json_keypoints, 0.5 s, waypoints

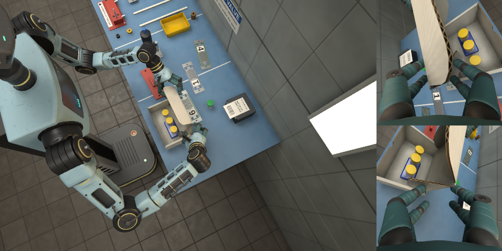R 473 -255 196, 24 64 -73, 83 26 49, 44, tips 18 -32 131, 19 29 131, -19 28 131, -19 -28 131. L 475 -47 196, 23 -64 -74, -83 27 -49, 47, tips 19 34 131, 19 -30 130, -19 -30 131, -19 30 130. Base. Camera 342 -474 1180, 12 25 -96, 90 -43 0
{"right": {"points": [444.6, -332.2, 284.0, 446.5, -263.5, 180.4, 499.9, -247.1, 212.2], "thumb": [18.2, -31.7, 131.2], "index": [18.6, 28.7, 130.9], "middle": [-18.6, 28.1, 130.8], "ring": [-18.6, -28.4, 130.9]}, "left": {"points": [446.7, 28.8, 284.4, 447.0, -38.5, 179.5, 502.7, -56.5, 212.8], "thumb": [18.6, 33.7, 130.9], "index": [18.6, -29.9, 130.5], "middle": [-18.6, -30.0, 130.8], "ring": [-18.6, 29.9, 130.4]}, "base": [0.0, 0.0, 0.000]}

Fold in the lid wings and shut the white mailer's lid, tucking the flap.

{"right": {"points": [445.3, -331.2, 284.2, 447.8, -261.9, 181.8, 497.2, -245.9, 211.3], "thumb": [18.3, -29.5, 131.2], "index": [18.6, 26.4, 130.9], "middle": [-18.6, 27.0, 130.7], "ring": [-18.6, -27.3, 130.8]}, "left": {"points": [446.8, 28.3, 284.5, 446.1, -39.2, 179.4, 502.5, -58.1, 213.6], "thumb": [18.7, 32.7, 131.2], "index": [18.6, -33.6, 131.0], "middle": [-18.6, -32.8, 131.2], "ring": [-18.6, 33.3, 130.9]}, "base": [0.2, 0.0, 0.000]}
